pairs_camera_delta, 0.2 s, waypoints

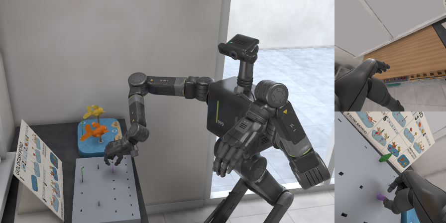R -255 241 1736, -15 74 65, -99 -5 -16, 9, tips 15 30 124, 16 64 125, 6 44 74, -10 41 66, -22 39 59. L 184 143 1061, -3 89 46, 81 -25 53, 96, tips 15 12 123, 21 -106 124, 4 -106 125, -13 -107 122, -28 -104 102. Base. Camera 1089, 3 -89 -46

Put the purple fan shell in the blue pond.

R: position x=-1 y=+12 z=+8 rotation rx=+0.3 ry=+0.2 rz=+0.8 grip=-6 thumb thumb_x=+0 thumb_y=+5 thumb_z=+0 index index_x=+0 index_y=-5 index_z=+0 middle middle_x=+0 middle_y=+0 middle_z=+0 ring ring_x=+0 ring_y=+0 ring_z=+0 little little_x=+0 little_y=+0 little_z=+0 | L: position x=+0 y=+0 z=+0 | base forward=+0 left=+0 turn_left=+0.0
